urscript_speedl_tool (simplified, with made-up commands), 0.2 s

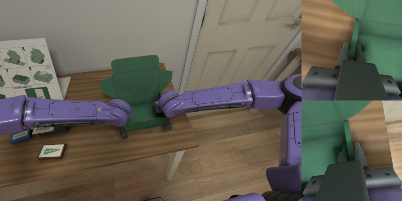R 58 541 438, -7 79 62, 97 -9 21, 17. L -151 545 394, -20 79 57, 97 10 20, 17. Base. Camera 571, 0 76 65, 100 0 0

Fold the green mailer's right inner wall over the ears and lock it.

right: speedl(in_tool([0.000, 0.000, 0.000, -0.02, -0.01, 0.01]), a=5)
right: rq_move(221)
left: speedl(in_tool([0.000, 0.000, 0.000, 0.00, 0.00, 0.00]), a=5)
left: rq_move(223)
set_base([0.000, 0.000, 0.00])
